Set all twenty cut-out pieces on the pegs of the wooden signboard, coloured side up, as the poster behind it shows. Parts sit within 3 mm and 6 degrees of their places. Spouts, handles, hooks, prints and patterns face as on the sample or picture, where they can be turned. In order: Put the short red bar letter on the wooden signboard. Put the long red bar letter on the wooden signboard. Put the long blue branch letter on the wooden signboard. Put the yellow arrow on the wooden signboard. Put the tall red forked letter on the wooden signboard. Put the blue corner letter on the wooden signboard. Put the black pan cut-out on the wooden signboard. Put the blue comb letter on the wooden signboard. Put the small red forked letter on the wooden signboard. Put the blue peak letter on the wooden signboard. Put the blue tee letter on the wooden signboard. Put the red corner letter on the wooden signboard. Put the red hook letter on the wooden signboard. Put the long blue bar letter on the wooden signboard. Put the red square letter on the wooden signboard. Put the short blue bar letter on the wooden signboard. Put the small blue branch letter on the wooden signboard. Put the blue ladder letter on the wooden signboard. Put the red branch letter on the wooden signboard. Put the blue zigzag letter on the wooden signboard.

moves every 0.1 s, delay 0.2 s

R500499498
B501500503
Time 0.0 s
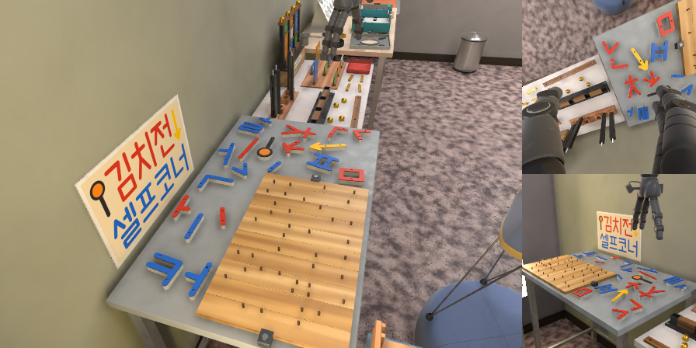C538 R567594549500600500432500427152t500408677i515590678m485590678e681505534

B504501512
B509503524
B513505535
B516506545
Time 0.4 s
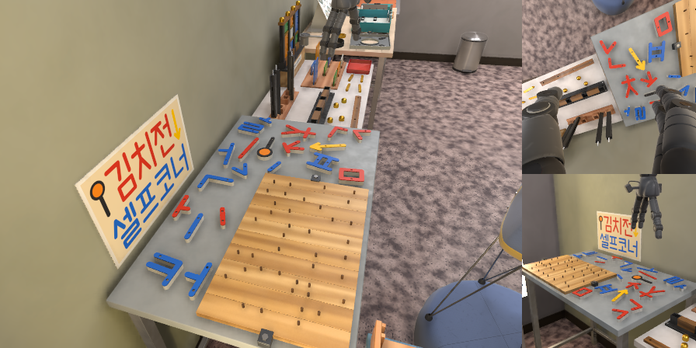C538 R561593544500600500435500424152t500408677i515590678m485590678e674506534

B519507554
B522508562
B525509569
B526510574
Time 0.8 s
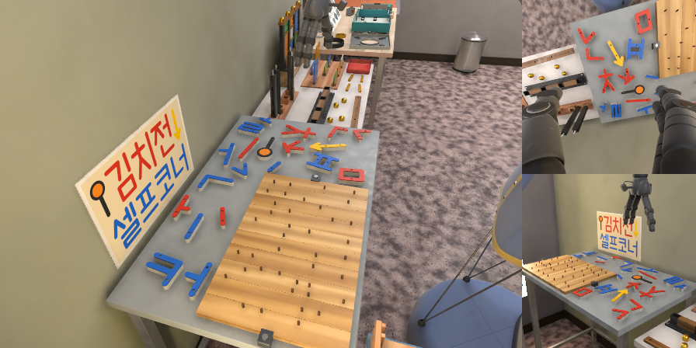C538 R533594521500600500448500415152t500408677i515590678m485590678e647506528

B527511577
R501498498 B527511577
B527510575
B526510573
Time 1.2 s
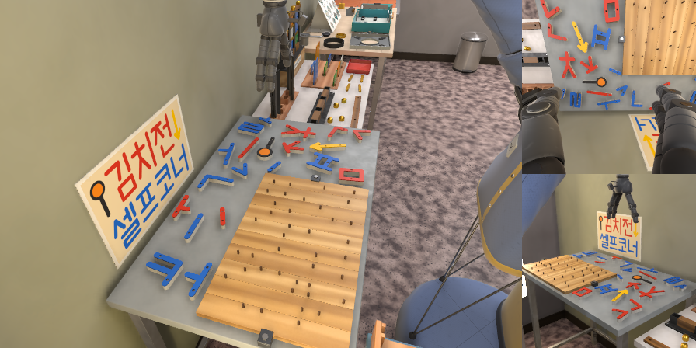C538 R501594481500600500469500405152t500408677i515590678m485590678e610505514

B524509568
B521508561
B519507553
B516506544
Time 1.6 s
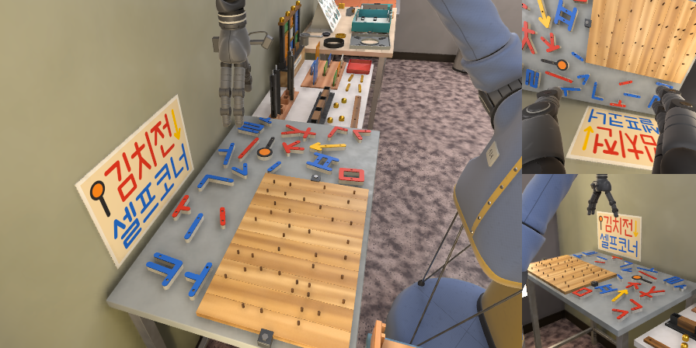C538 R479594435500600500491500400152t500408677i515590678m485590678e581505494

B512504534
B508503522
B504501510
hold
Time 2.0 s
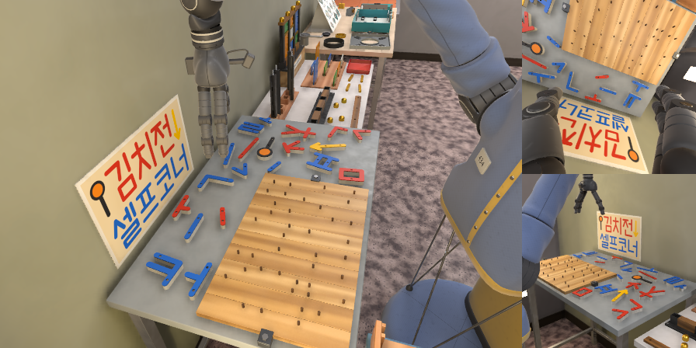C538 R474594416500600501500501400152t500408677i515590678m485590678e568505482

hold
hold
hold
hold
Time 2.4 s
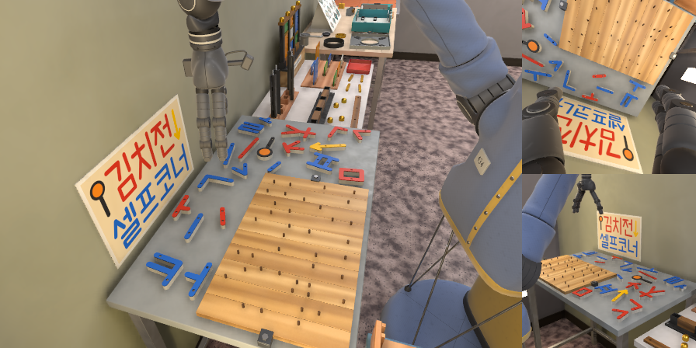C538 R474594416500600500501500400152t500408677i515590678m485590678e567505482

hold
hold
hold
hold
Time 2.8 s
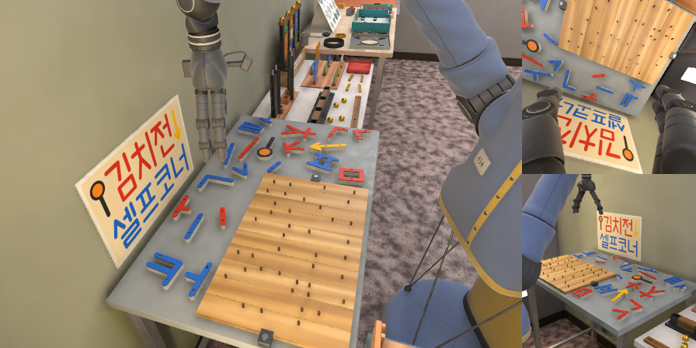C538 R474594416500600500500500400152t500408677i515590678m485590678e567505482

hold
Re495500501
R501500499
Re494498503
Re494497503
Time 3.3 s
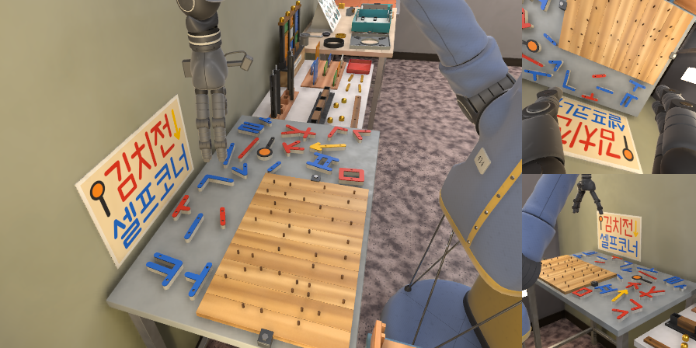C538 R474594415500600500501500400152t500408677i515590678m485590678e566505482

Re493495504
Re493496504
Re493496504
Re492495504
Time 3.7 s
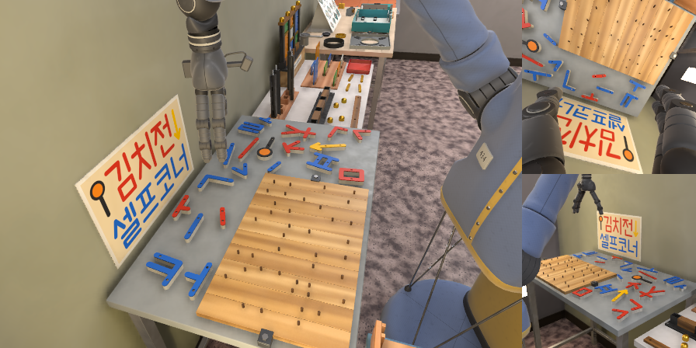C538 R474594416500600500501500400152t500408677i515590678m485590678e565502484

Re492494505
Re491494506
Re491494506
Re491493506
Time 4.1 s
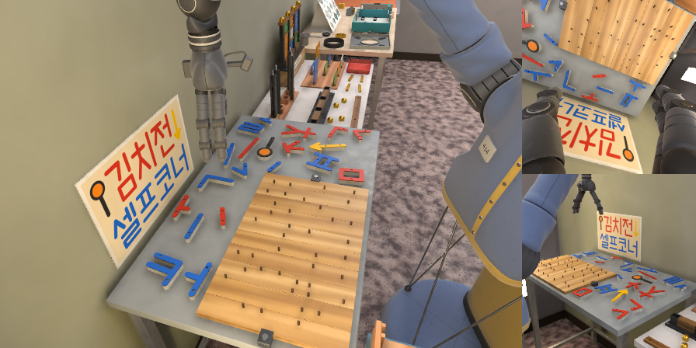C538 R474594415500600500501500400152t500408677i515590678m485590678e562499487

Re490492506
Re490492506
Re490492505
Re490492505
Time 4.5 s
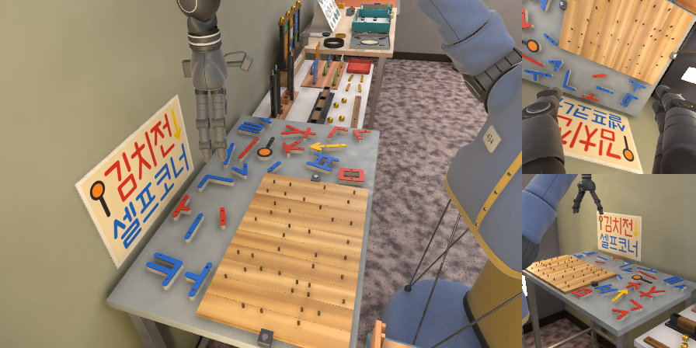C538 R474594416500600500500500400152t500408677i515590678m485590678e559494489

Re490492505
R501499499e490492505
Re490492505
Re490492504
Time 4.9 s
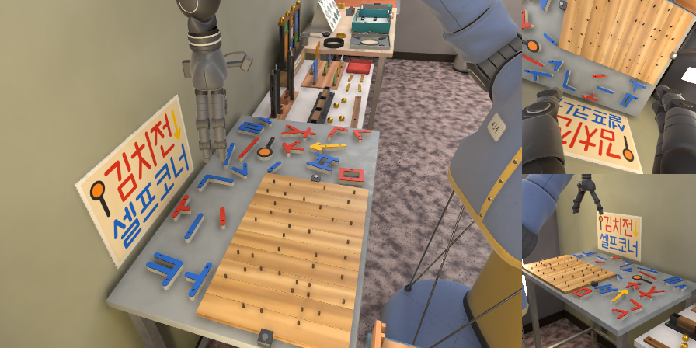C538 R474594416500600500500500400152t500408677i515590678m485590678e556490492

Re490493504
Re490493503
Re490492503
Re490492503
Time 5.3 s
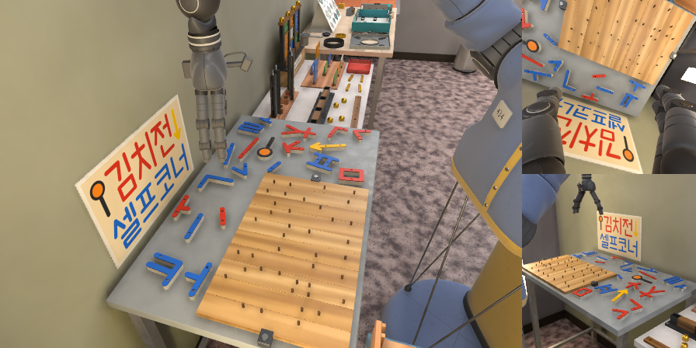C538 R474594416500600500500500400152t500408677i515590678m485590678e552485494

Re490492503
Re490492503
Re490492502
Re490493502
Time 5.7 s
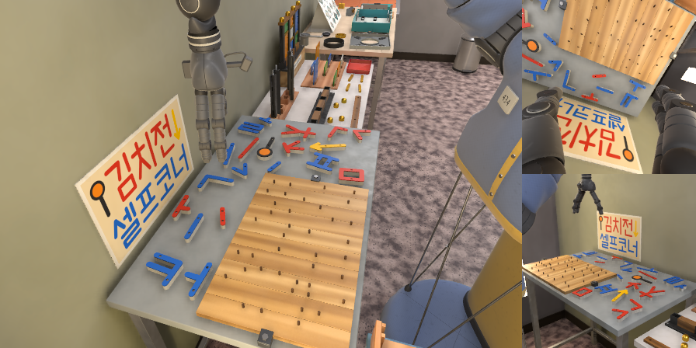C538 R474594415500600500501500400152t500408677i515590678m485590678e549481495

Re490493502
Re490492501
R501499499e490492501
Re490492501
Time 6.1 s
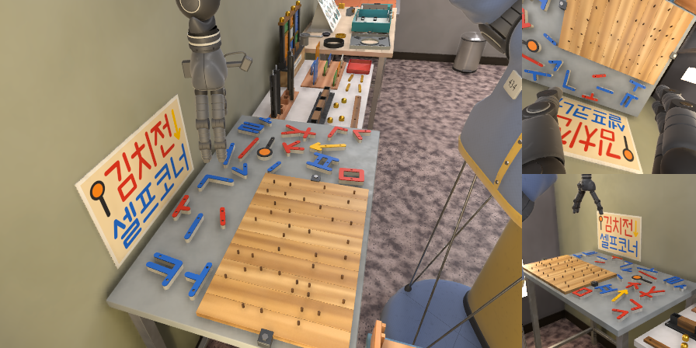C538 R474594415500600500501500400152t500408677i515590678m485590678e546476496

Re490492501
Re490492501
Re491492500
Re491493500
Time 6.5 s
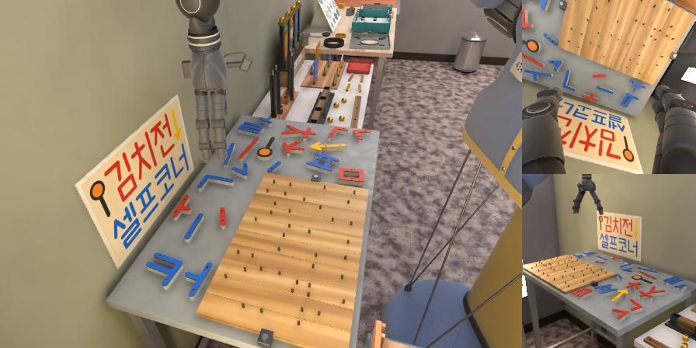C538 R474594416500600500501500400152t500408677i515590678m485590678e542471497

Re491494500
Re491494500
Re491493500
Re491493499
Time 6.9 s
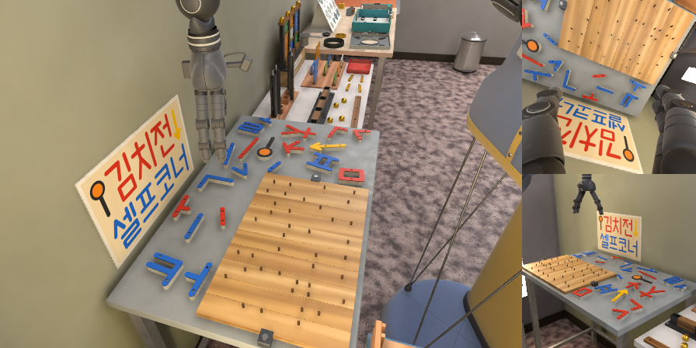C538 R474594415500600500500500400152t500408677i515590678m485590678e539467497

R501498499e492495499
Re493496499
Re494497499
Re494498499
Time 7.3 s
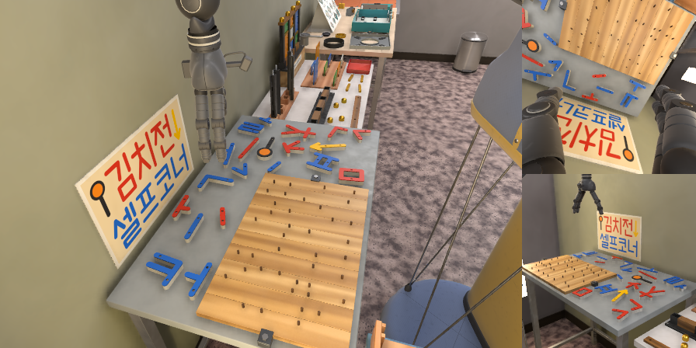C538 R474594415500600500500500400152t500408677i515590678m485590678e536463497

Re495498499
Re495498499
Re495499499
hold
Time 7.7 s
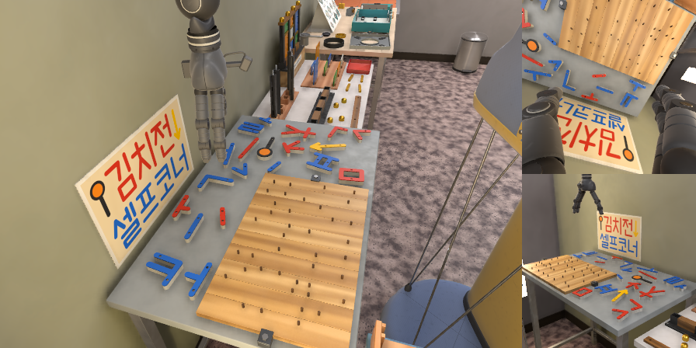C538 R474594415500600500501500400152t500408677i515590678m485590678e535461496

Re496500499
hold
R501497499
R502498499
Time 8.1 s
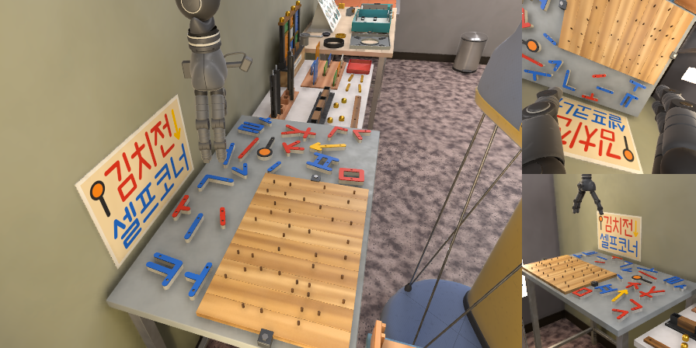C538 R473594416500600500500500400152t500408677i515590678m485590678e534460496

hold
hold
hold
R501501499500502500500t500507500i500494500m500494500
R500504500500505500500t500512500i500488500m500488500
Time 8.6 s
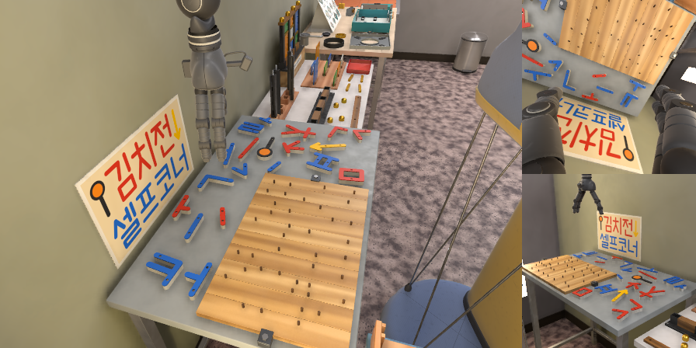C538 R474594416500600500500500400152t500408677i515590678m485590678e534460497

R499509502500508500500t500511500i500489500m500489500
R499513503500511500500t500509499i500490499m500490499
R499517503500513500500t500507499i500489499m500489499
R499519503500514501500t500506500i500489500m500489500
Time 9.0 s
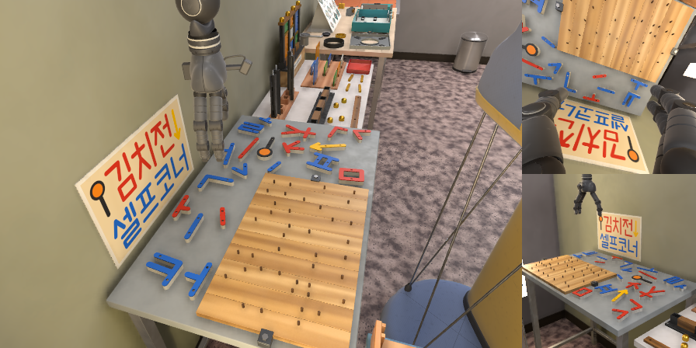C538 R473597416500600500491500400135t500420677i515578679m485578679e532464498

R499521503500514501500t500506500i500488500m500488500e491520505
R499521503499515501500t500507500i500488500m500488500e491521505
R498521503499515501500t500508500i500488500m500488500e492522506
R499522504499514500500t500508500i500488500m500488500e493522505
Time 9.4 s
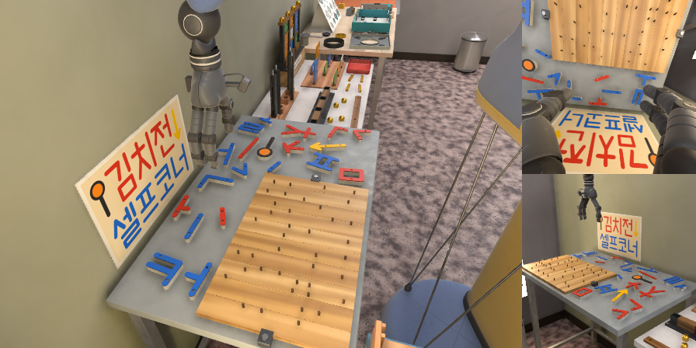C538 R472608418500600499467499406109t500430677i515561678m485561678e529472501

R499522504500514500500t500509500i500488500m500488500
R498521504500514501500t500509500i500488500m500488500
R498521503500514501500t500509500i500488500m500488500
R498521504500515501500t500509500i500488500m500488500
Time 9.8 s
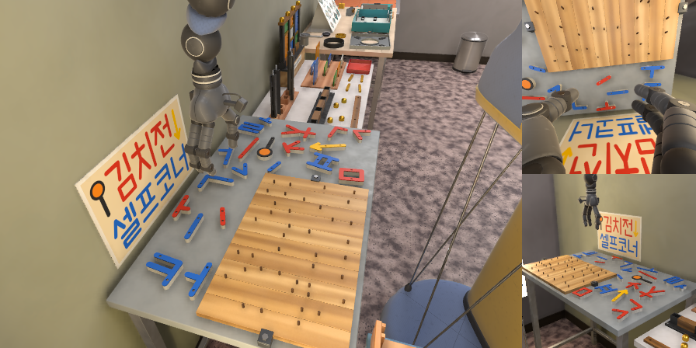C538 R471617420500600499449499414087t500439677i515549678m485549678e526481503

R499522504499515501500t500510500i500488500m500488500
R499521504499514501500t500512500i500488500m500488500e495521504
R499521504500514501500t500512500i500489500m500489500e495520501
R499521503500514501500t500512500i500495500m500495500e495522501
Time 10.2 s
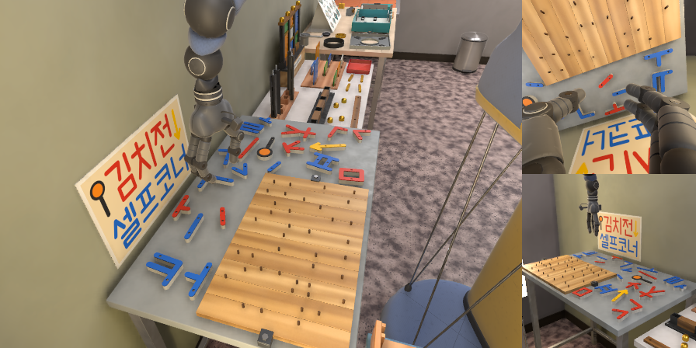C538 R469628423498600498430497429057t500453677i515532678m485532678e524490505

R499522503500514501500t500512500i500496500m500496500e496523504
R498521503500515501500t500512500e496522502
R498522504500515501500t500502499i500496499m500496499e496524502
R498521504500514501500t500508497i500492498m500492498e497523503
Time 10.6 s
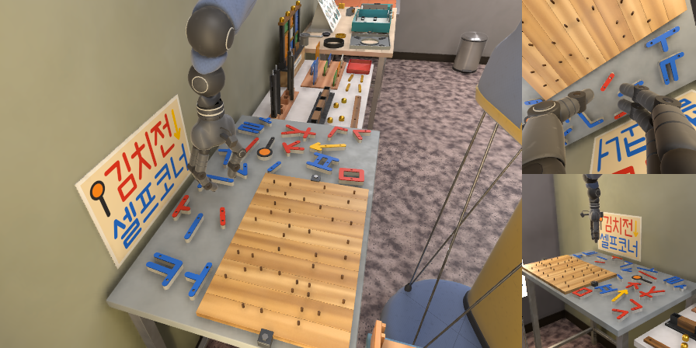C538 R468638424497600499415497447035t500469677i515526678m485526678e522498506

R499521504500514501500t500502500i500499500m500499500e497522502
R499521503500514501500t500508499i500496499m500496499e497523501
R499522503500514501500t500500501i500504501m500504501e498522502
R499521504500514501500t500500501e498522501
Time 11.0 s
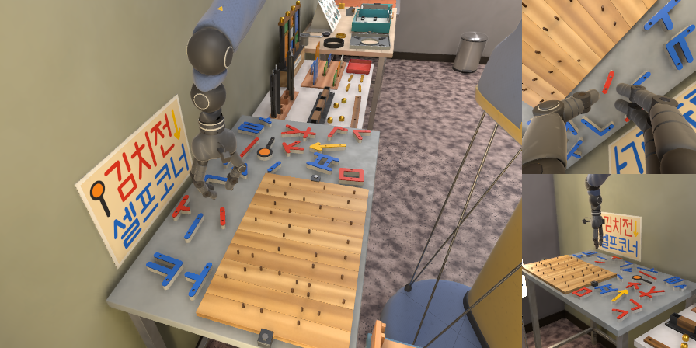C538 R467647426496600499407496464026t500473676i515521677m485521677e521507507

R499518503500512501500e498521500
R499516502500510501500e499516501
R500513501500506501500
R500507501500503501500
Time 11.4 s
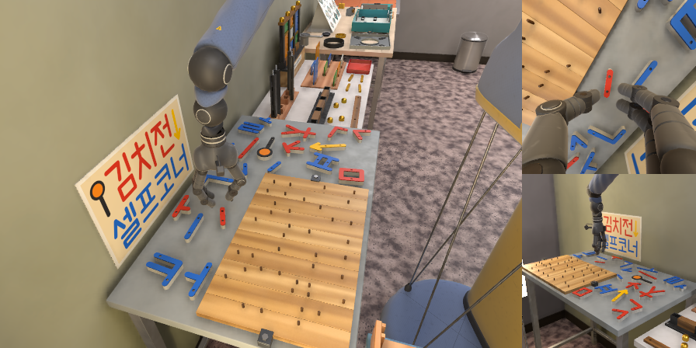C538 R466658428495600500401495485028t500474677i515524678m485524678e520515507

R501502500
R501500499500501500500
R501499499
hold
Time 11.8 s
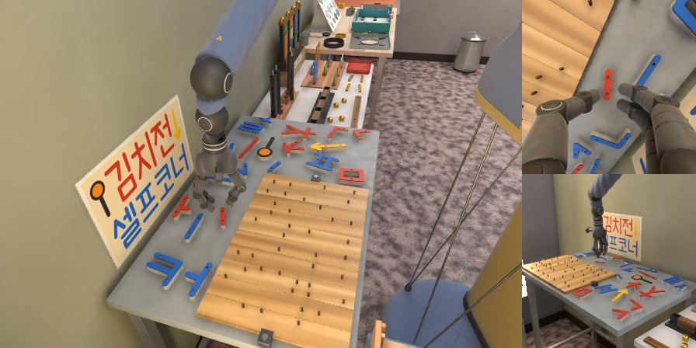C538 R465660428495600500401495488028t500474677i515524678m485524678e520517508

hold
hold
R501498498
R501497498
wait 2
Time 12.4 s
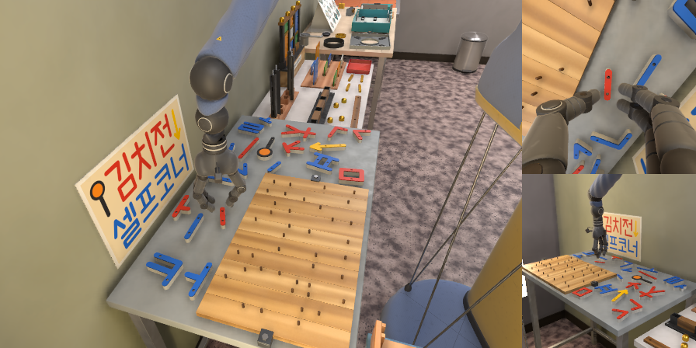C538 R465660428495600500401495488028t500474677i515525678m485524678e520517507

hold
R502499498
R502501497
R502503496
R501504496
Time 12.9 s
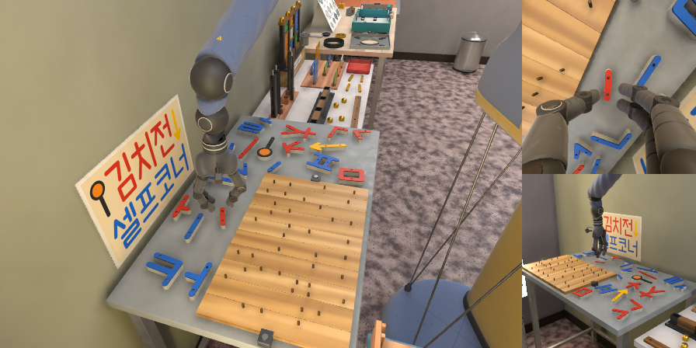C538 R466660428495600500401495488028t500474677i515525678m485525678e520517507

R501503498
R501503499
R501503499
R501504499
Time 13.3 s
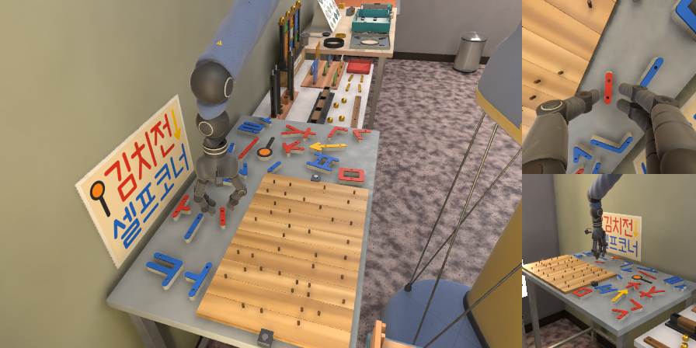C538 R466662427495600500401495488028t500474677i515525678m485525678e520519507

R501504499e499512502
R501504499e500515503
R501504499
R501504499e500514501
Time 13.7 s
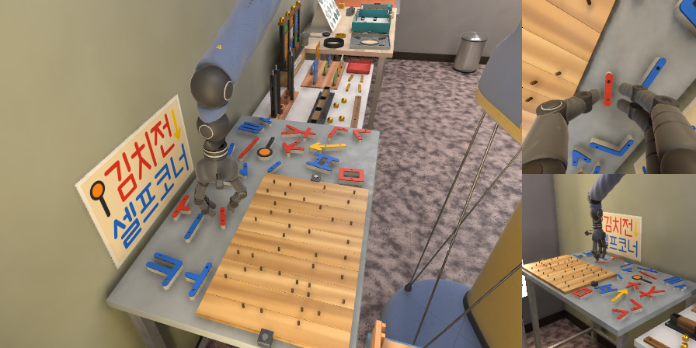C538 R466664427495600500401495488028t500474677i515525678m485525678e520522507

R501503499
R502504500
R501503500
R500503499
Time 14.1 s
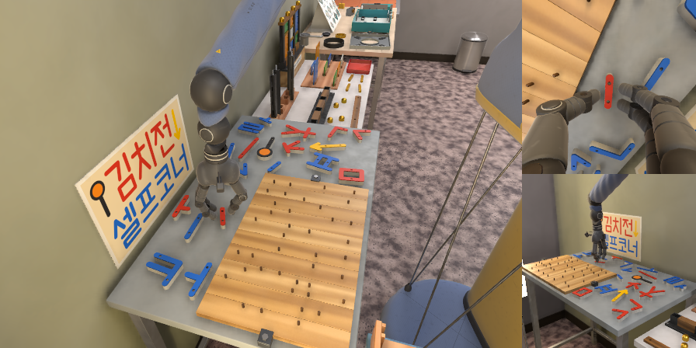C538 R466667427495600500401495488028t500474677i515525678m485525678e520526508

R501504499
R501504499
R501504499
R501504499
